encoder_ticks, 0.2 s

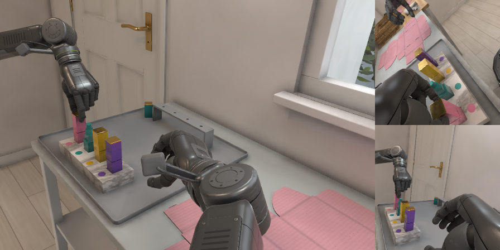R joints 57 78 -54 114 148 -38 -40, 431 -184 159, -9 71 -70, 66 57 50, 36, tips 15 21 124, 21 72 125, 4 72 125, -12 73 122, -28 75 109. L joints 80 56 -62 103 109 -79 -48, 459 193 111, 0 1 -100, 3 100 1, 12, tips 15 -28 124, 15 -64 125, 7 -45 63, -10 -43 56, -22 -42 51. Torso joints 184. Base. Camera 149 -551 472, 62 65 -44, 74 -68 5
2698,2934,1436,3349,3727,1612,1588,36,15,21,124,21,72,125,4,72,125,-12,73,122,-28,75,109,2958,2682,1343,3216,3286,1152,1504,12,15,-28,124,15,-64,125,7,-45,63,-10,-43,56,-22,-42,51,184,0,0,2048

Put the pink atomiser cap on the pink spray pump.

2698,2934,1436,3349,3727,1612,1588,37,15,21,125,21,72,126,4,72,125,-12,73,122,-27,75,109,2957,2682,1343,3217,3286,1153,1505,0,17,-46,118,18,-47,119,7,-45,63,-10,-43,56,-22,-42,51,184,0,0,2048
